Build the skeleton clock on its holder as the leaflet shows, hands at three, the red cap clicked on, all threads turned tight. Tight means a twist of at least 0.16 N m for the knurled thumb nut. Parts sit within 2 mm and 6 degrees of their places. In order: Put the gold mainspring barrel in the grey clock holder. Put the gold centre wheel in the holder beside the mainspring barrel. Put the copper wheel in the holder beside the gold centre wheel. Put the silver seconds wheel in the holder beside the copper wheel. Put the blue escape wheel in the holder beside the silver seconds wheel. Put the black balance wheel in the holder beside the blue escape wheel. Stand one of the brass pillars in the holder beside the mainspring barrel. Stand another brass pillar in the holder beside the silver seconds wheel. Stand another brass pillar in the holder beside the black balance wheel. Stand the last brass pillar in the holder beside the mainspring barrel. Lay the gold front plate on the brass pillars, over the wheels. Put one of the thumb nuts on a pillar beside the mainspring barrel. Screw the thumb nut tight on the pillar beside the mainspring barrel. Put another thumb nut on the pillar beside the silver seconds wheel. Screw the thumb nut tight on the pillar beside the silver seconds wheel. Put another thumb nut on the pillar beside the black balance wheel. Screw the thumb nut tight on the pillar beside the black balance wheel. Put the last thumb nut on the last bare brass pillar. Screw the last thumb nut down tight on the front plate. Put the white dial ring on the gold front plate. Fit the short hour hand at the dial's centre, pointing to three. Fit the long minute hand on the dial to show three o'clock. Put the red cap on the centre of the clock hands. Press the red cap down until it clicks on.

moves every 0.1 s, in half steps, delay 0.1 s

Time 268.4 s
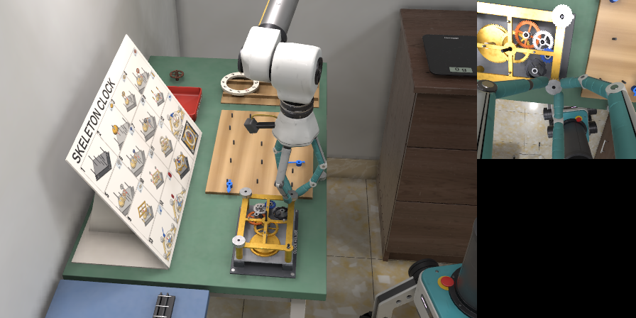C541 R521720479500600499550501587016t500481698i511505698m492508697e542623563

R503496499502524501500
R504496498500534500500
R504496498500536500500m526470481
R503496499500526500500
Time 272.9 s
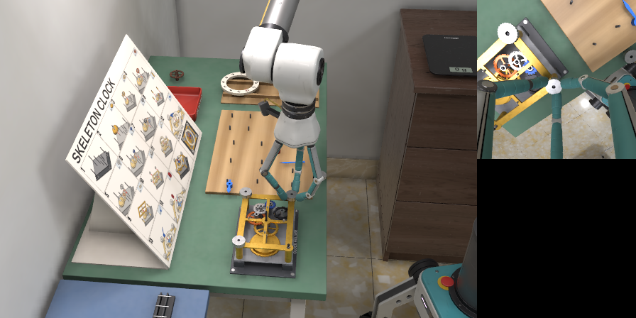C541 R522720479500600499596500527016t500481698i511506698m491506698e542620561

Rt500498500i501501500m498500500
Rt500498500i501501499m498499500
Ri501501499m498500499
Rt500494500i508505500m490504500
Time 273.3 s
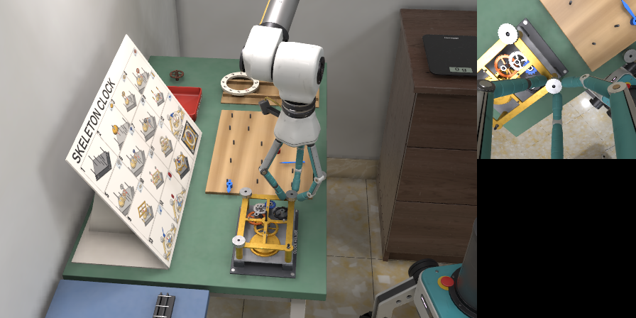C541 R522719479500600499597500526022t500477699i514507698m488508698e542619561

Rt500494501i508505501m490505501
Ri507504501
Rt500500501i503502501m496502501
R503492499t500502500
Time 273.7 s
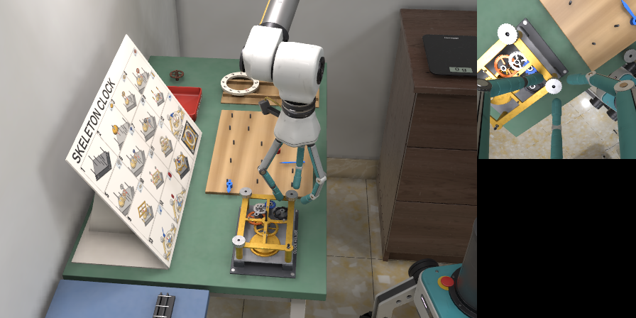C541 R522719479500600499597500526040t500471699i521512699m479513699e542619561

R503480499
R510468513
R525462536
R541464570e519466575
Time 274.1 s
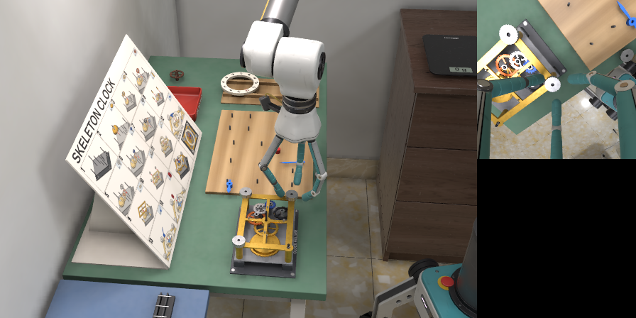C541 R522717480500600499597500526040t500473699i522513699m477513699e542618562

R559466599
R567472616
R569474617
R560480600
